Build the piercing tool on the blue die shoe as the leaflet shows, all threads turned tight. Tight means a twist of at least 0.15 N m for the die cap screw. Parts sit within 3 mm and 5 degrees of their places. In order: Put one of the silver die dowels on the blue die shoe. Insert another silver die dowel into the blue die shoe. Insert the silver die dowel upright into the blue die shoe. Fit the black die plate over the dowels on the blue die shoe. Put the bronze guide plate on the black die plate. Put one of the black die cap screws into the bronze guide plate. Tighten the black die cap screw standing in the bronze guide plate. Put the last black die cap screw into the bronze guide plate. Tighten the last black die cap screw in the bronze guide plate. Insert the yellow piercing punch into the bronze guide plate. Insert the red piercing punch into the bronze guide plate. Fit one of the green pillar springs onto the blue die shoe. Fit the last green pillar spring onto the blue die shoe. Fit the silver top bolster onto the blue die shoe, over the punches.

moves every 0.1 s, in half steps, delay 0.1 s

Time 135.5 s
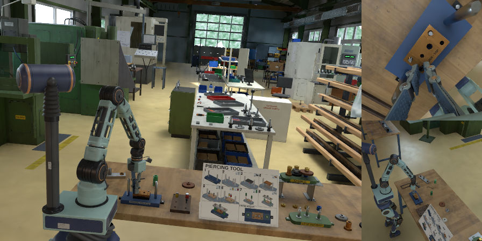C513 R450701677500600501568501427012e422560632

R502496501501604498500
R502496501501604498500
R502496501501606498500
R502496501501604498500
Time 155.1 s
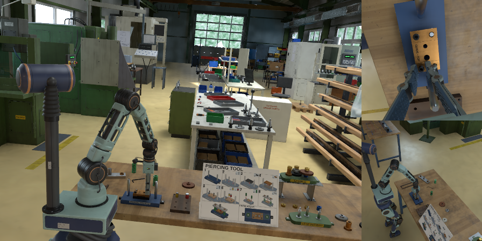C513 R468700676501600503485497599019e444562624

R500500500499390497500
R500500500498390499500e535510479
R500500500498408499500e545514471
R502500501501450498500
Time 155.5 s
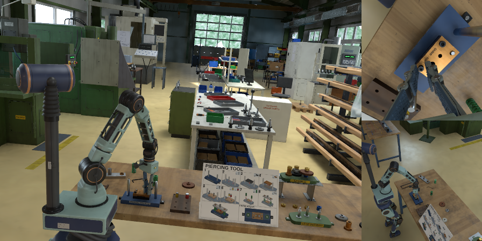C513 R468700676500600502416499555019e450564620

hold
hold
R498500499499502502489
hold
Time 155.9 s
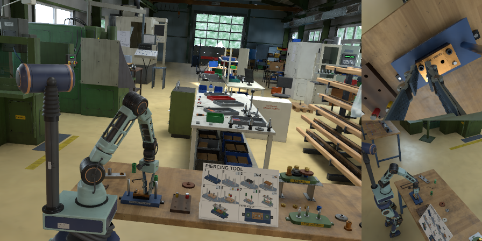C513 R468699676501600503406500535019e453565617

hold
R499500502
R499500502500518500500e504502497
R499500502502558501500
